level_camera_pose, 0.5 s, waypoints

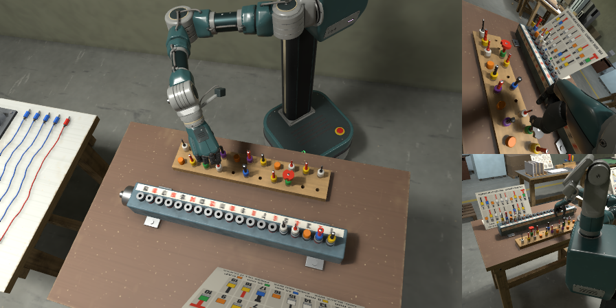R -183 971 525, -1 100 0, 41 0 -91, 15, tips 15 25 125, 15 68 126, 7 43 74, -10 41 66, -21 39 59. Base. Camera 1874, -12 87 47, 99 13 0
R454743381499600500541500409015t500500500i500500500m500500500r500500500l500500500 B500500500

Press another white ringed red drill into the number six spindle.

R455749381499600500541500409016t499500500
